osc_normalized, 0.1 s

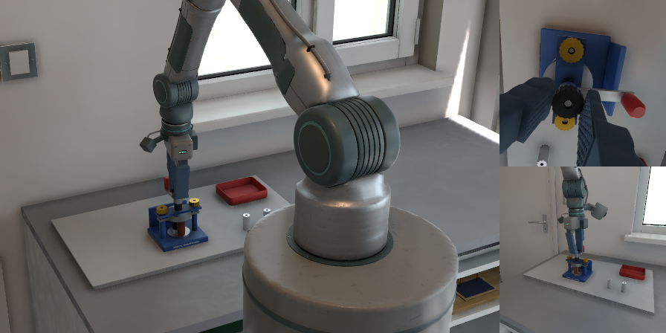R 622 37 139, 9 -2 -100, 98 -18 10, 26. Base. Camera -915 680 977, 80 -43 -43, -47 -88 1

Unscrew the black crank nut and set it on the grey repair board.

[-0.004, 0.016, 0.001, 0.006, 0.003, 0.336, 0.63, 0.000, 0.000, 0.000]
